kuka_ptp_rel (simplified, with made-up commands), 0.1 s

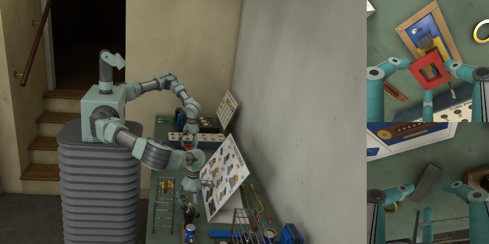R joints 95 53 -117 110 -118 79 -11, 451 -293 902, 0 0 -100, -70 -72 0, 54, tips 0 -35 146, 31 17 146, -31 17 146. L joints 102 41 -118 106 -109 81 -141, 483 217 954, 0 0 -100, -100 0 0, 65, tips 0 39 146, 36 -21 146, -36 -21 146. Torso joints 418. Base. Camera 287 -1503 1779, 8 93 -36, 100 -5 8

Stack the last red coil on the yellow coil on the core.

R: GRIP(53.9)
L: PTP_REL {A1 -0.40, A2 -0.01, A3 -0.06, A4 0.54, A5 -0.53, A6 -0.28, A7 0.84}
L: GRIP(50.7)
